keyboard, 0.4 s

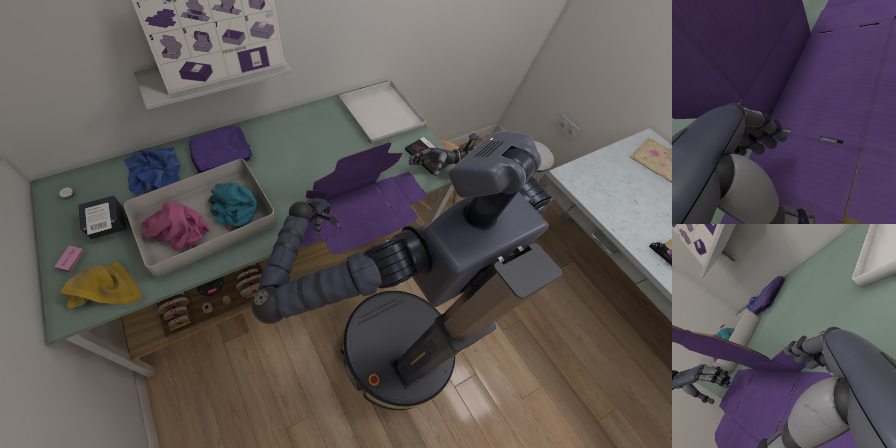R 410 1077 949, -71 10 -70, -69 12 72, 96, tips 15 -12 123, 21 106 124, 4 106 125, -12 107 122, -28 104 102. L 20 1140 720, 13 99 -1, -32 4 -95, 75, tips 15 -2 124, 21 -92 125, 4 -92 126, -12 -92 122, -28 -94 107. Base. Camera 2001, 5 85 53, 100 -6 0

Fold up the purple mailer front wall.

R> d34 f17 s85 k1 e10 j4 L> d41 f2 w25 i1 e15 j2 z18 thumb 0 5 0 index 0 -5 0 middle 0 -6 0 ring 0 -6 0 little 0 -5 -3
